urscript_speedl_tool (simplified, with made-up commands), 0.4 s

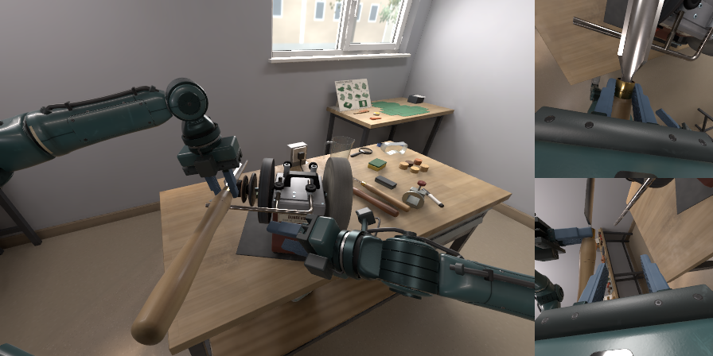R 28 324 299, -73 37 58, 49 87 7, 50. L -90 291 398, 21 97 7, 98 -21 -7, 26. Base. Head 16 32. Camera 639, 0 54 84, 100 0 0

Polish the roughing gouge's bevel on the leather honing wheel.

right: speedl(in_tool([-0.065, -0.101, 0.016, 0.40, -0.24, 0.50]), a=5)
right: rq_move(138)
left: speedl(in_tool([0.000, 0.000, 0.000, 0.00, 0.00, 0.00]), a=5)
left: rq_move(255)
set_base([0.000, 0.000, 0.000])
set_head([0.00, 0.00])
